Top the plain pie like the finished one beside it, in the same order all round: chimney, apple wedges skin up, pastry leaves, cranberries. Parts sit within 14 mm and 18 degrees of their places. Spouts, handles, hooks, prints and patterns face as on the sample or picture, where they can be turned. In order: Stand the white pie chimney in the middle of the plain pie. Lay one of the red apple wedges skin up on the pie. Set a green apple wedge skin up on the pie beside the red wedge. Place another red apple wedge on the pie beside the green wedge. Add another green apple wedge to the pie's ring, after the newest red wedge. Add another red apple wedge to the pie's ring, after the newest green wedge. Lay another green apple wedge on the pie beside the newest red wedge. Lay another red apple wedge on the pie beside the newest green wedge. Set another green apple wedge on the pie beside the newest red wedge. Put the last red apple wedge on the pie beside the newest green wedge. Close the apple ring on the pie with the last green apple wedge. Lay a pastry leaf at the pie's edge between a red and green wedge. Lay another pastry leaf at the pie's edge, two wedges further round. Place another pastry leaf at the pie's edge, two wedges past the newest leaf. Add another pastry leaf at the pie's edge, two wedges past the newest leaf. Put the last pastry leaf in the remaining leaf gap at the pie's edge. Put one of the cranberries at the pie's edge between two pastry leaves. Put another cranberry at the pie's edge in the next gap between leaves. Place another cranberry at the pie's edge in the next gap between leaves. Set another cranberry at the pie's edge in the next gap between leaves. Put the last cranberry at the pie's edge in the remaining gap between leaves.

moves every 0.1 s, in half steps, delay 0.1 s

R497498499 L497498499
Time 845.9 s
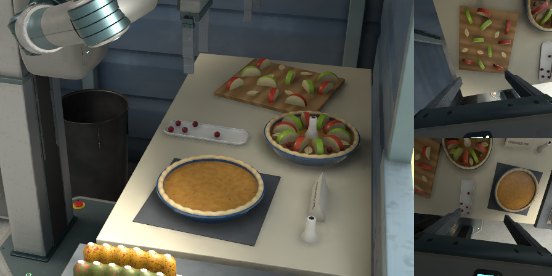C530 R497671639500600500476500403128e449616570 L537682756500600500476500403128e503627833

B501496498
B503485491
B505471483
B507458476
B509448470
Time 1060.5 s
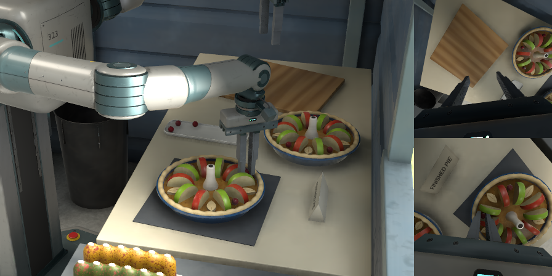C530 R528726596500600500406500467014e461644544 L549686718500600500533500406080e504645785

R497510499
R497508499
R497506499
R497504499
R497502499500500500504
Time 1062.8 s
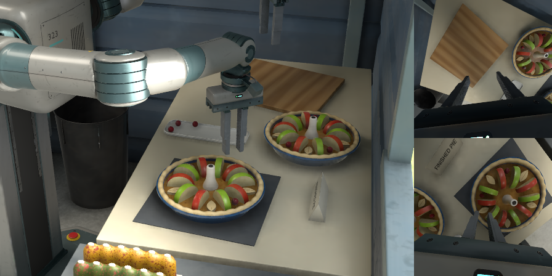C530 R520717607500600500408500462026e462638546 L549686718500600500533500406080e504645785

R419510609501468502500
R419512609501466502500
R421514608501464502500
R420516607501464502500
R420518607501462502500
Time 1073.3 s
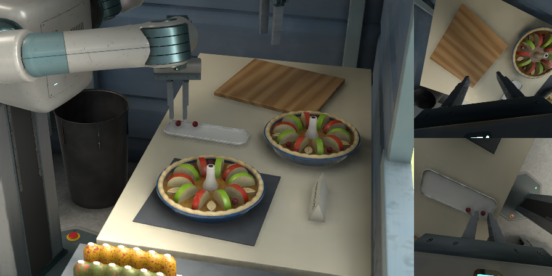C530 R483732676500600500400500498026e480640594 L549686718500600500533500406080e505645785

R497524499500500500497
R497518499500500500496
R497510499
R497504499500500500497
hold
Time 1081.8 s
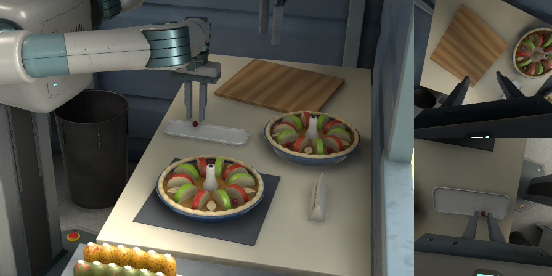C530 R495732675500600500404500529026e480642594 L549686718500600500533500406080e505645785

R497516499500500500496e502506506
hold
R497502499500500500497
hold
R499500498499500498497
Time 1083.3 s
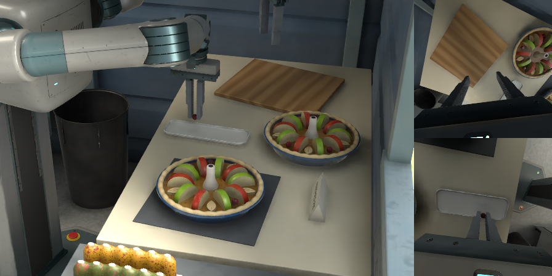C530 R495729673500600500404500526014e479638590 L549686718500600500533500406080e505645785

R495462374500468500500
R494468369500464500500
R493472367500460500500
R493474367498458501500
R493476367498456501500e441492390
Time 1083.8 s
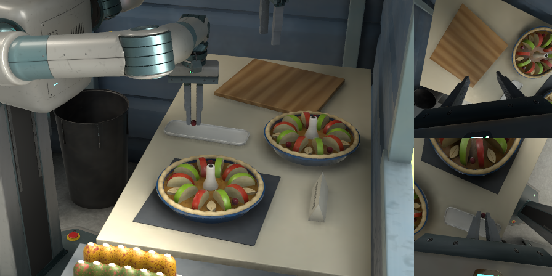C530 R495720648500600501400500503014e471634565 L549686718500600500533500406080e505645785

R493476367498456501500
R493476367500454500500
R493476367500454500500
R495476366497454499500
R495478366497454499500
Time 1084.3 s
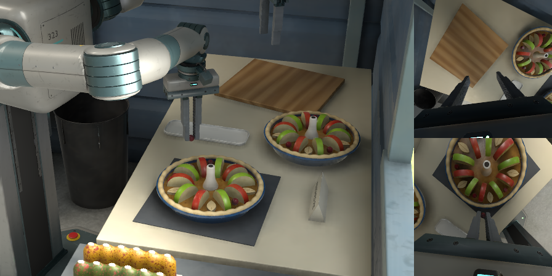C530 R494714616500600501406501467014e456633540 L549686718500600500533500406080e504645785

R495478366497454499500e421504421
R493482367500456500500e418508425
R494498369500458500500e424518433
R493516375498460501500e428526440
R494532391498462501500
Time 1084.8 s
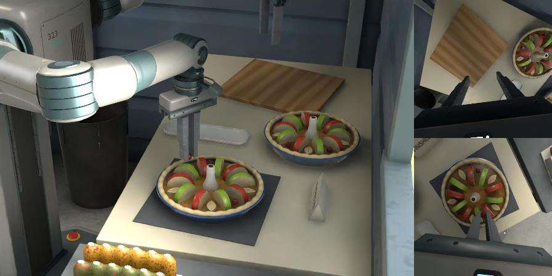C530 R493711588500600501422501438014e438635522 L549686718500600500533500406080e504645785

R494534408497466499500
R496534433499470498500
R497528456499476498500
R497518478500484500500
hold
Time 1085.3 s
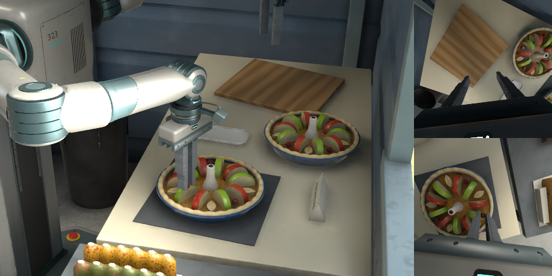C530 R493718569500600501440501420014e428642514 L549686718500600500533500406080e504645785

hold
hold
hold
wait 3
R497518499
R499534498
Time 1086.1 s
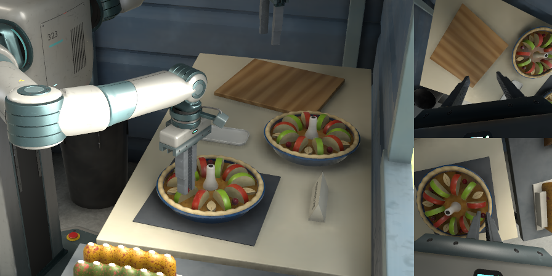C530 R493719568500600500443500418014e427642513 L549686718500600500533500406080e504645785

R502538503
R506530508
R503522508
R501518504
R498514501
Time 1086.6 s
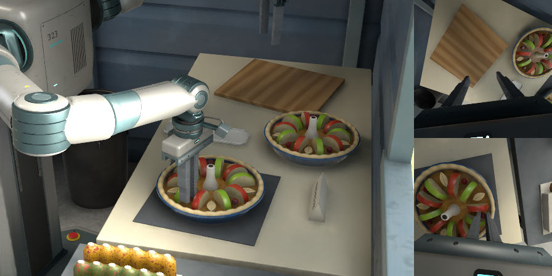C530 R494726569500600500443500418014e429646514 L549686718500600500533500406080e504645785

R497512499
hold
R497502499500498500504
hold
hold
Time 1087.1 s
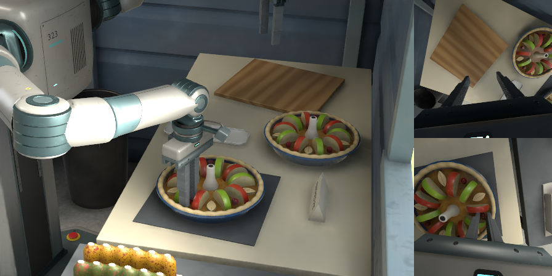C530 R494728569500600500443500418018e430648514 L549686718500600500533500406080e504645785

hold
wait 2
R497482499
R497464499e498478501
R497446499e496468501
R497436499e498462504
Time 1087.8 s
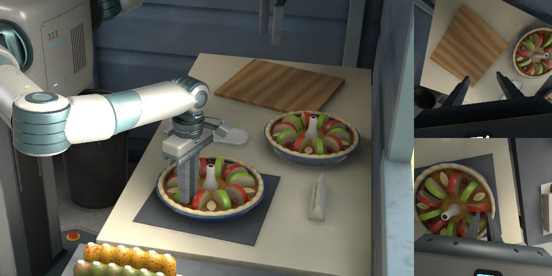C530 R494726569500600500443500418018e429646514 L549686718500600500533500406080e504645785

R497422499
R502408499
R518394502
R542388506500500500540
R570396511500500500540
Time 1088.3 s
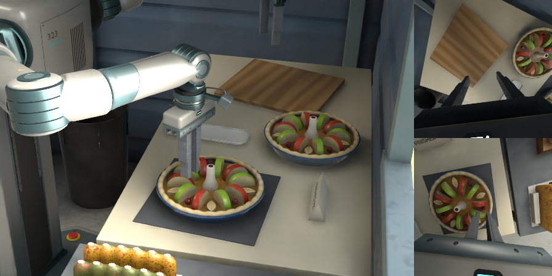C530 R495706569500600500443500418018e429637515 L549686718500600500533500406080e504645785

R593410513500500500540e566454559
R604428515499500498540
R605440514499500498533
R594454512
R582464510
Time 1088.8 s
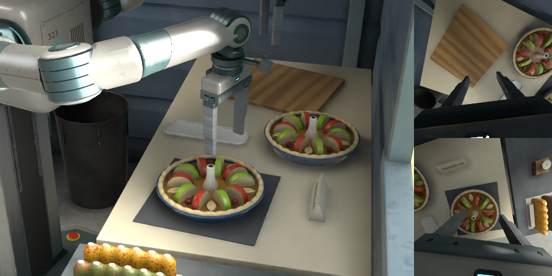C530 R516689572499600501443500418100e441627527 L549687718500600500533500406080e504645785

R558476507
R539484505
R520490501
hold
hold
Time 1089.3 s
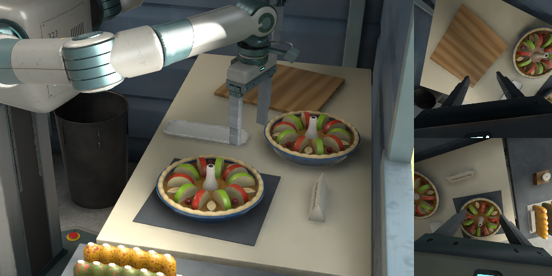C530 R527684574500600500443500418100e450626536 L549686718500600500533500406080e504645785

hold
hold
hold
hold
hold
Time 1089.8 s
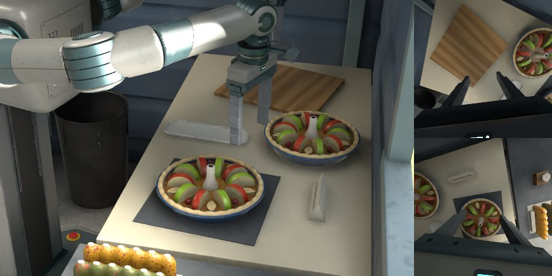C530 R527684574500600500443500418100e451626537 L549686718500600500533500406080e504645785

hold
hold
hold
hold
hold
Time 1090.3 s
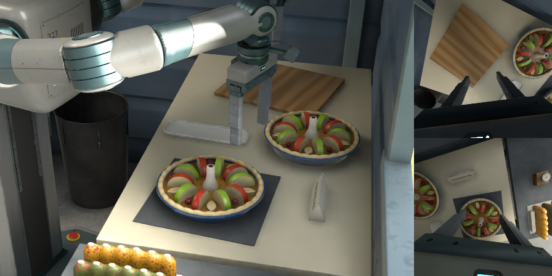C530 R527684574500600500443500418100e451626537 L549686718500600500533500406080e504645785

done
